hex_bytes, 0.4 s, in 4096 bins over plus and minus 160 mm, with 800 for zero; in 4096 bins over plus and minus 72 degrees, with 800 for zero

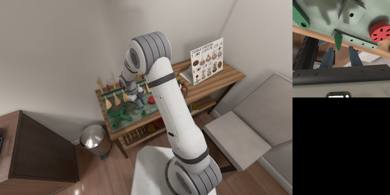R -31 672 449, 37 90 -23, 54 0 84, 37. Camera 776, 0 79 61, 100 0 0

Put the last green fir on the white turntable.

80B7B085B800800800AA4
